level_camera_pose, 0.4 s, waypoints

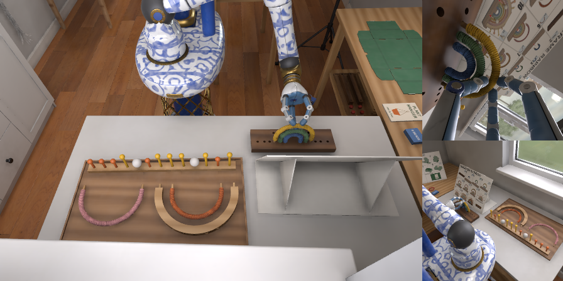R 251 717 587, -3 19 -98, -1 -98 -19, 17, tips 0 -17 146, 13 9 146, -14 9 146. Base. Camera 836, -4 81 59, 100 4 0
R563679397497519402499402481017t500500500i500500500m500500500 B500500500

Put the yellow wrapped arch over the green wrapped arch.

R563681397497542409499409458021t500497500i502499500m499499500
